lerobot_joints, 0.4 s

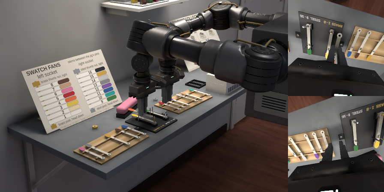R joints 94 7 -109 74 -73 9 162, 586 -98 66, 0 0 -100, 8 100 0, 21. L joints 96 3 -113 71 -71 13 155, 589 72 70, -1 0 -100, 5 100 0, 9. Torso joints 690. Base. Camera -303 1290 743, 55 -75 -37, -81 -59 0
{"right_j1.pos": 94.1, "right_j2.pos": 7.4, "right_j3.pos": -109.1, "right_j4.pos": 73.7, "right_j5.pos": -73.4, "right_j6.pos": 8.9, "right_j7.pos": 161.6, "right_grip.pos": 19, "left_j1.pos": 96.0, "left_j2.pos": 3.2, "left_j3.pos": -112.9, "left_j4.pos": 70.6, "left_j5.pos": -70.6, "left_j6.pos": 13.2, "left_j7.pos": 155.3, "left_grip.pos": 8, "t1.pos": 689.6, "forward.pos": 0.0, "left.pos": 0.0, "turn_left.pos": 0.0}

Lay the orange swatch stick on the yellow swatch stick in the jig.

{"right_j1.pos": 93.9, "right_j2.pos": 12.7, "right_j3.pos": -111.3, "right_j4.pos": 77.5, "right_j5.pos": -70.9, "right_j6.pos": 8.0, "right_j7.pos": 160.1, "right_grip.pos": 19, "left_j1.pos": 95.9, "left_j2.pos": 1.9, "left_j3.pos": -112.7, "left_j4.pos": 69.4, "left_j5.pos": -70.6, "left_j6.pos": 13.4, "left_j7.pos": 155.6, "left_grip.pos": 0, "t1.pos": 688.4, "forward.pos": -0.1, "left.pos": 0.0, "turn_left.pos": 0.0}
